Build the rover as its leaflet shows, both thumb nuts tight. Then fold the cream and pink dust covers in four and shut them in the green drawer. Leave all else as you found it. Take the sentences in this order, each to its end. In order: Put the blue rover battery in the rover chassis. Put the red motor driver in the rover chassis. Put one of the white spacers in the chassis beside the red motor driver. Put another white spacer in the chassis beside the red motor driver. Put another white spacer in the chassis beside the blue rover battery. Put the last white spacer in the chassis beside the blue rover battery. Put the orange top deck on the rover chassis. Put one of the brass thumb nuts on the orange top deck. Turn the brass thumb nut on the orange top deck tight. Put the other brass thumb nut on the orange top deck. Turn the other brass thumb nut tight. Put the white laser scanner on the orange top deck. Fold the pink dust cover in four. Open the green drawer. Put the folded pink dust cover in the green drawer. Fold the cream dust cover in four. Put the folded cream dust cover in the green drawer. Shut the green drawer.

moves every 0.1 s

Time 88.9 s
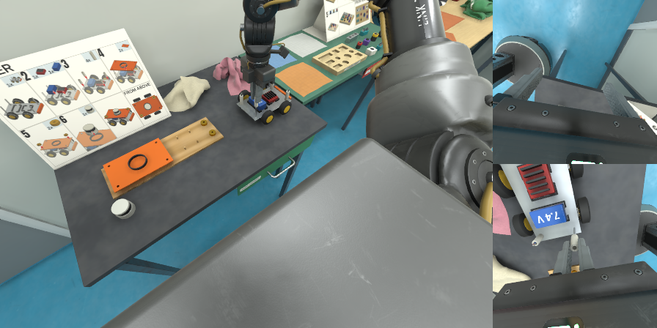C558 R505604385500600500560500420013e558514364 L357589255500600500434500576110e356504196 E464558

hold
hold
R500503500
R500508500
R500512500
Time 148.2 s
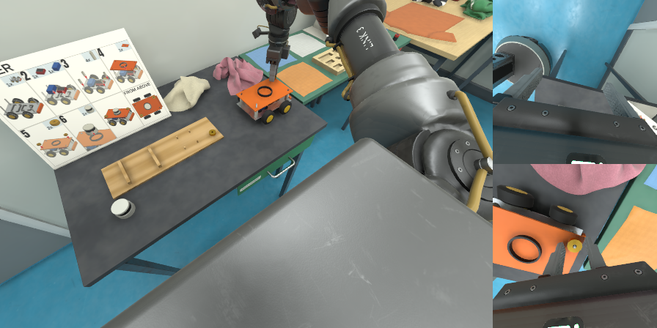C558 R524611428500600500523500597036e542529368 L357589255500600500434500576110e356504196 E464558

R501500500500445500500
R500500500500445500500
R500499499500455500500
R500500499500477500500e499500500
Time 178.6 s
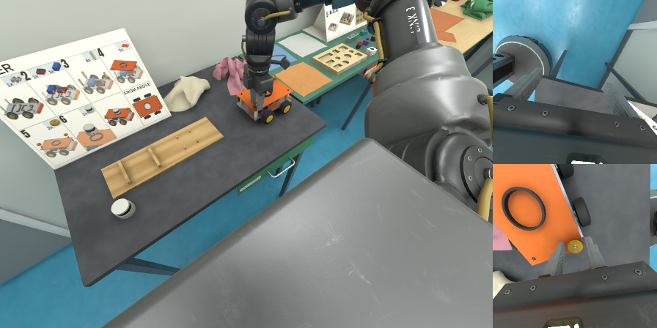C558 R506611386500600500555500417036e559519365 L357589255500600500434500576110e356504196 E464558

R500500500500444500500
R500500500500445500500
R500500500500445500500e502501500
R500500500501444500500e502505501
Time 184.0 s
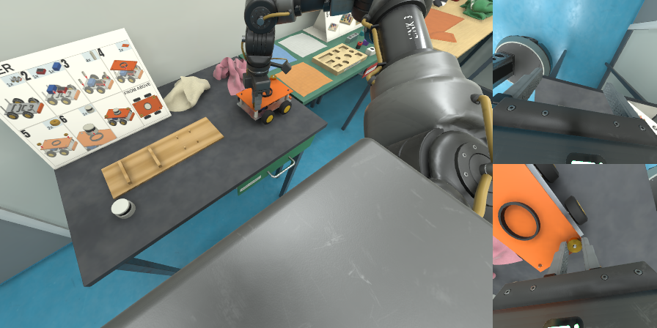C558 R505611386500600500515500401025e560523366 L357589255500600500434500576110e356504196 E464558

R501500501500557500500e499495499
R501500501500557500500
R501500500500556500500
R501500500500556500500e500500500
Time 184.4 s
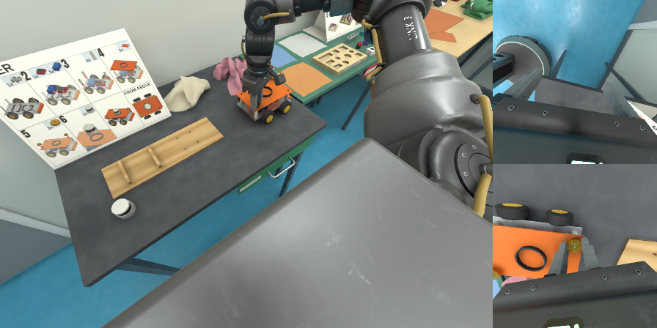C558 R505611386500600500439500421025e560524366 L357589255500600500434500576110e356504196 E464558

R501500500500556500500e498495499
R501500500500552500500
R501500500500533500500
R501500500500514500500
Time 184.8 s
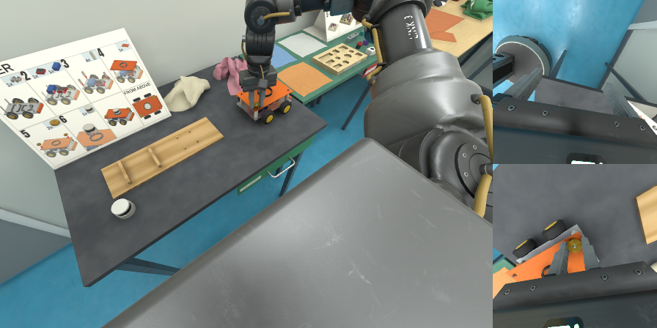C558 R506611386500600500405500469025e560523366 L357589255500600500434500576110e356504196 E464558

hold
hold
R501500500500499500512
hold
hold
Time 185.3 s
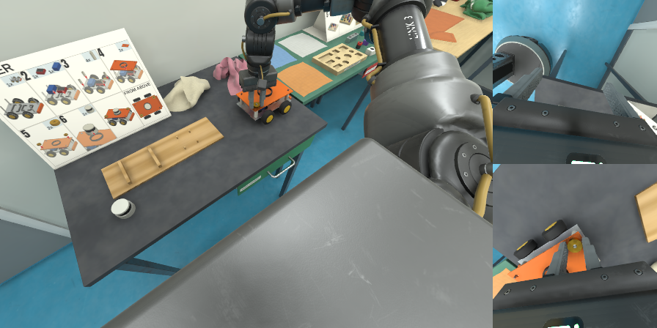C558 R506611386500600500405500470034e560524366 L357589255500600500434500576110e356504196 E464558

R500500500500500500500
R499500500500499500500
R499499499500492500500
R500499499500483500500
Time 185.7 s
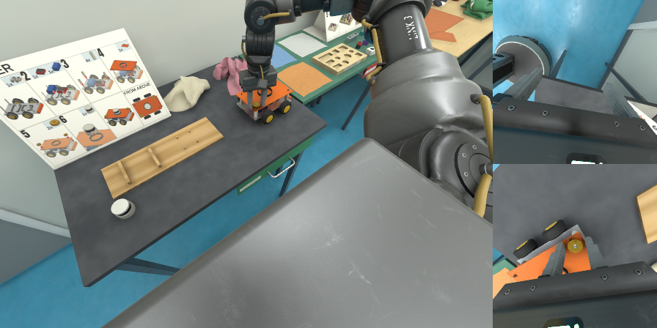C558 R506611386500600500406500466037e560523366 L357589255500600500434500576110e356504196 E464558

R500499500500467500500e498494499
R500500500500453500500
R500500500500446500500
R500500500500443500500e497492498
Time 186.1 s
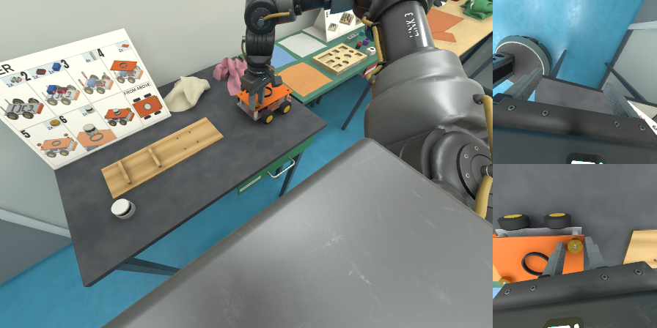C558 R506612386500600500442500419037e560522366 L357589255500600500434500576110e356504196 E464558

R500500500500444500500
R500499500500445500500
R501500499500444500500
R500500500500443500500
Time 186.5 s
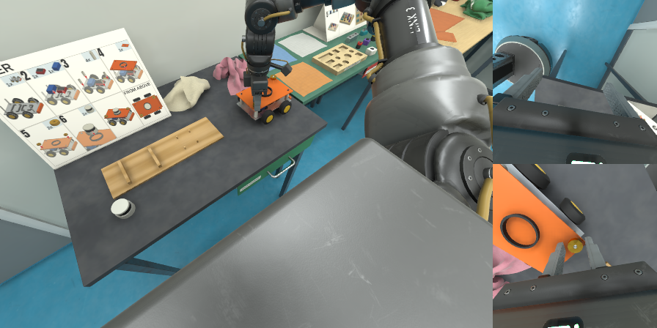C558 R506611386500600500518500402037e559519365 L357589255500600500434500576110e356504196 E464558

R500500500500444500500
R500500500500444500500
R500500500500444500500e501503501
R500499500500444500500
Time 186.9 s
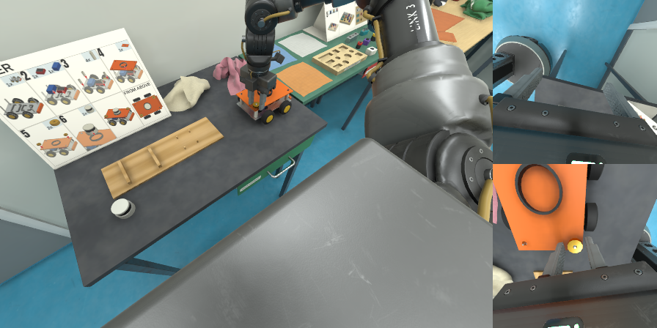C558 R506611386500600500583500445037e558518365 L357589255500600500434500576110e356504196 E464558

R501500500500444500500
R500500500500444500500e501501500
R500500500500444500500
R500500500500444500500
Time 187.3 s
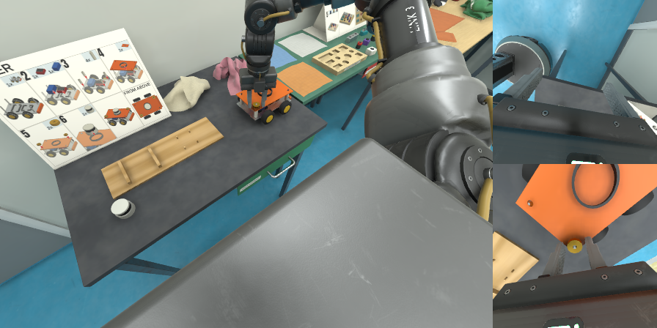C558 R506611386500600500598500521037e558518365 L357589255500600500434500576110e356504196 E464558

R500500500500444500500
R500500500500444500500e502504501
R500499500500444500500
R501500500500444500500
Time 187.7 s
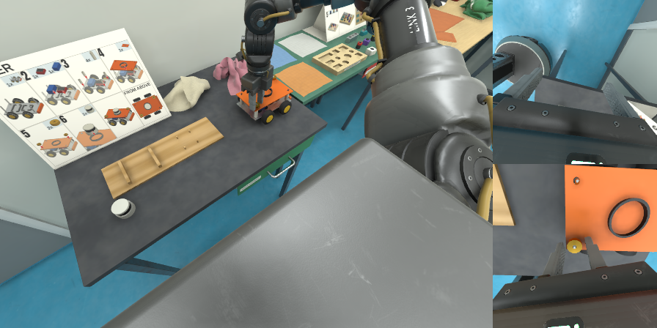C558 R506611386501600500553500585037e558519365 L357589255500600500434500576110e356504196 E464558

R500500500500443501500e501500500
R500500499500444500500
R500500499500444500500
R500500500500443500500e500501500
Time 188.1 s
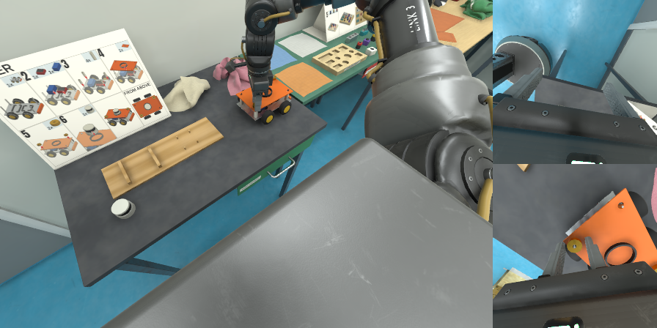C558 R506612386500600501476500597037e558518365 L357589255500600500434500576110e355504196 E464558

R500500500499444500500
R500500500500444500500
R500499500500444500500
R500499500500448500500
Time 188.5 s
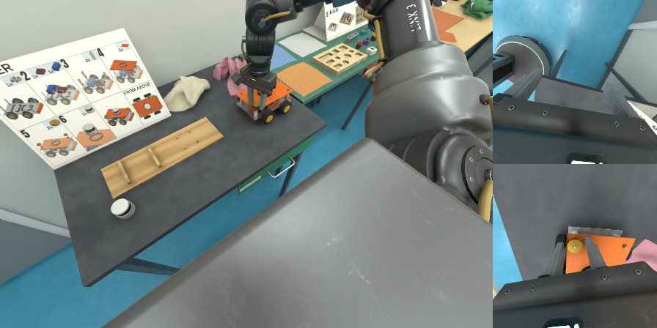C558 R506611386500600500413500550037e558517365 L357589255500600500434500576110e356504196 E464558

R500499500500466500500
R500500500500486500500
hold
R500500500500500500464
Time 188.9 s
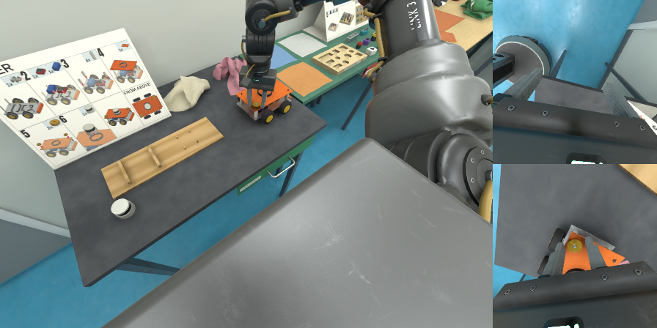C558 R506611386500600500402500521037e558516365 L357589255500600500434500576110e356504196 E464558

R500500500
hold
hold
hold
hold
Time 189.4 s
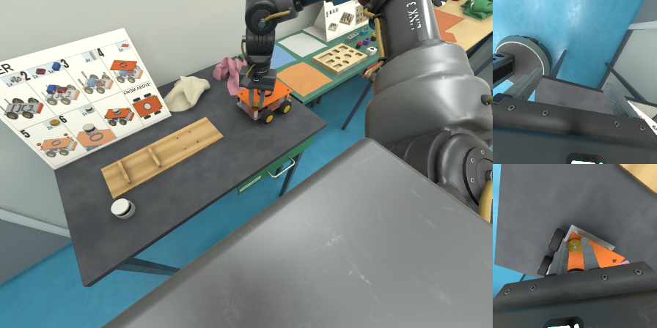C558 R506611386500600500402500521023e557516365 L357589255500600500434500576110e356504196 E464558

R500501500500508500500
R500502500500519500500
R500502500500534500500
R500502500500547500500
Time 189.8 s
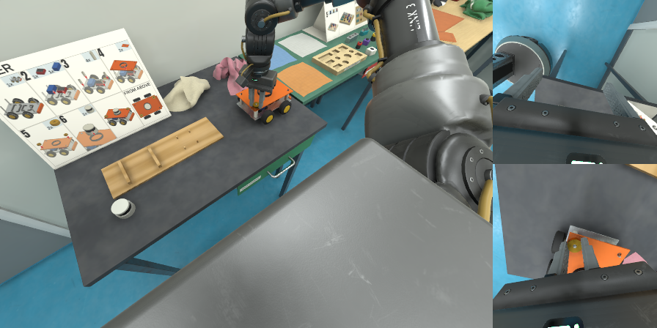C558 R506611386500600500411500545023e558517365 L357589255500600500434500576110e356504196 E464558

R500502500500555500500
R500502500500557500500
R500502500500557500500
R500502500500556500500e502505501
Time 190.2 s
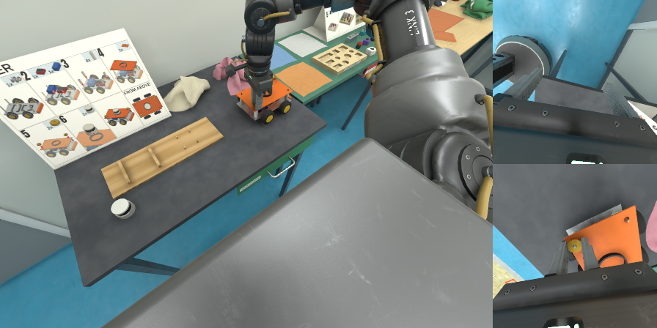C558 R506611386500600500469500595023e559521366 L357589255500600500434500576110e356504196 E464558

R500502500500557500500
R500502500500556500500
R500501501500556500500
R500501501500556500500e500500500
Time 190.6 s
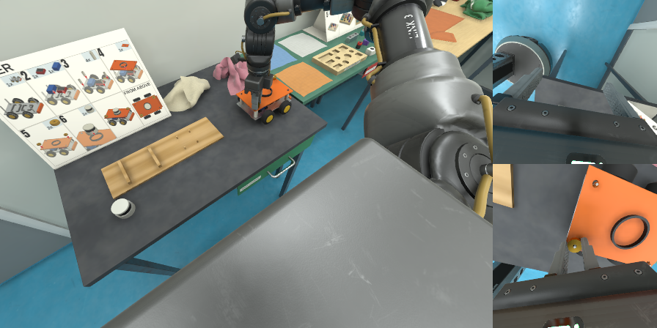C558 R506611386500600500546500589023e560523366 L357589255500600500434500576110e356504196 E464558

R500501501500557500500
R500501501500556500500e500500500
R500501501500557500500
R500501501500557500500e499498500
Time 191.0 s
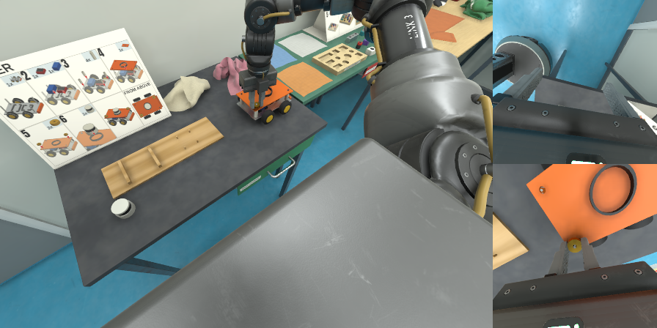C558 R506611386500600500596500529023e560523366 L357589255500600500434500576110e356504196 E464558

R500501501500558500500
R500501501500557500500e500500500
R500501501500556500500
R501501501500556500500e499496499
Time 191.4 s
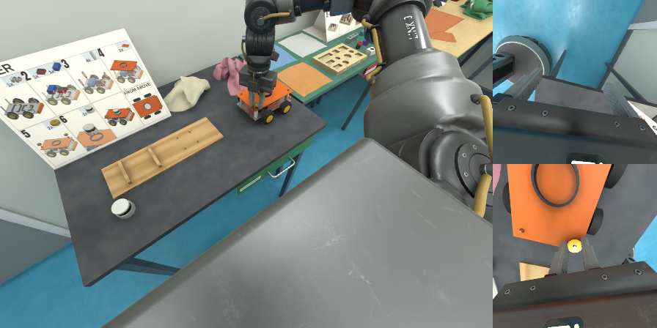C558 R506611386500600500587500450023e560524367 L357589255500600500434500576110e356504196 E464558

R501501501500556500500
R501501501500556499500
R501501501500557499500e500499500
R501501501500556500500e499495499
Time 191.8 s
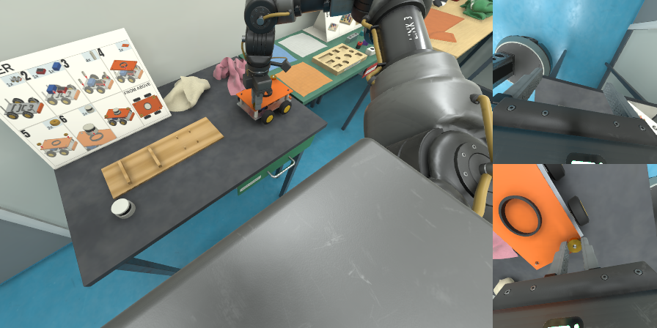C558 R506611386500600500534500406023e560523366 L357589255500600500434500576110e356504196 E464558

R501501501500556500500
R501501501500556500500e499504501
R501501500500557500500e498498500
R501501500500557500500
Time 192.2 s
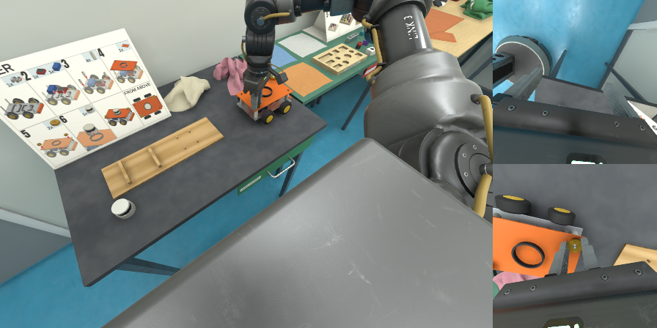C558 R505612386500600500447500415023e560523366 L357589255500600500434500576110e356504196 E464558

R501501500500556500500
R501501500500552500500e499505501
R501501500500534500500
hold
